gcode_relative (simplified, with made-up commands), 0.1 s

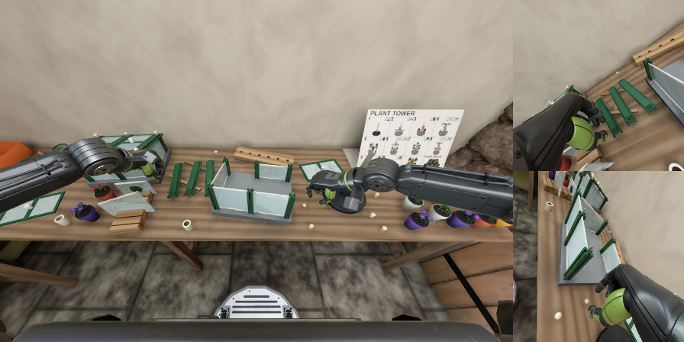R 419 -206 144, 0 0 -100, 67 74 0, 15, tips 15 25 124, 15 67 126, 6 44 74, -10 40 66, -21 39 59. L 475 335 200, 2 -1 -100, -100 -4 -2, 11, tips 15 -33 125, 23 -60 125, 7 -60 125, -10 -40 66, -21 -39 59. Base. Head 0 49. Camera 100 0 650, 66 0 -75, 0 -100 0

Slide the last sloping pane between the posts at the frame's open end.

T1 G91 G1 X0.0 Y0.0 Z0.0 A0.0 B0.0 C0.0 S14.8
T2 G91 G1 X-5.9 Y22.2 Z0.9
